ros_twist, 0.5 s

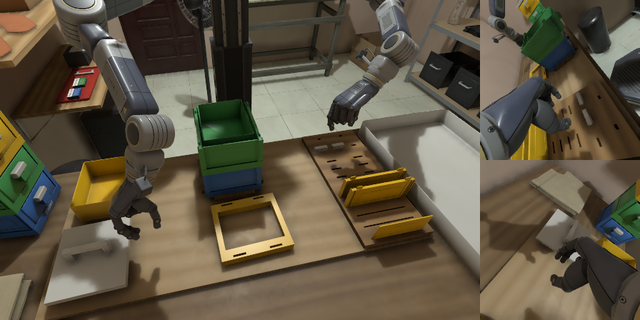R 629 -326 105, 15 22 -97, 9 -98 -20, 34, tips 15 22 124, 24 71 126, 6 71 126, -10 40 66, -21 39 59. L 409 248 137, 10 0 -99, -12 99 -1, 31, tips 15 -15 124, 15 -79 125, 7 -44 75, -10 -40 66, -21 -40 59. Base. Camera 980 -164 627, -70 12 -70, 19 98 -2

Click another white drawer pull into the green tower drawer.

right_twist: {linear: {x: 0.000, y: 0.001, z: 0.000}, angular: {x: 0.00, y: 0.00, z: 0.00}}
right_gripper: {position: 0.034}
right_thumb: {thumb_x: 0.000, thumb_y: 0.000, thumb_z: 0.000}
right_index: {index_x: 0.000, index_y: 0.000, index_z: 0.000}
right_middle: {middle_x: 0.000, middle_y: 0.000, middle_z: 0.000}
right_ring: {ring_x: 0.000, ring_y: 0.000, ring_z: 0.000}
right_little: {little_x: 0.000, little_y: 0.000, little_z: 0.000}
left_twist: {linear: {x: -0.026, y: 0.036, z: -0.122}, angular: {x: 0.01, y: -0.02, z: -0.17}}
left_gripper: {position: 0.032}
left_thumb: {thumb_x: 0.000, thumb_y: 0.000, thumb_z: 0.000}
left_index: {index_x: 0.000, index_y: 0.000, index_z: 0.000}
left_middle: {middle_x: 0.000, middle_y: 0.000, middle_z: 0.000}
left_ring: {ring_x: 0.000, ring_y: 0.000, ring_z: 0.000}
left_little: {little_x: 0.000, little_y: 0.000, little_z: 0.000}
cmd_vel: {linear: {x: 0.000, y: 0.000}, angular: {z: 0.000}}
